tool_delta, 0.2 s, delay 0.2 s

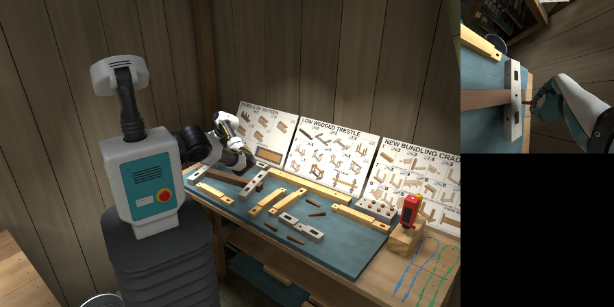R -171 816 1557, -17 91 39, -94 -4 -33, 3, tips 16 34 124, 16 60 125, 7 45 63, -10 42 57, -21 42 52. Base. Camera 960, -3 47 88, 100 7 0

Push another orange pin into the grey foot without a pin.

R510525522493500488497t500507498i501494498m500500500r500500500l500500500 B500500500
